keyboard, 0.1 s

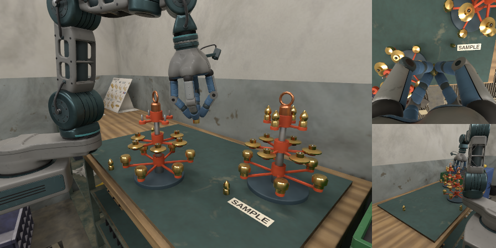R 25 110 525, 14 99 8, -15 10 -98, 12, tips 0 -15 157, 15 0 157, 0 16 157, -16 0 157. Base. Camera 339, 0 26 96, 100 1 0

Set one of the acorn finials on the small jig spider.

> a19 r5 w4 q1 x12
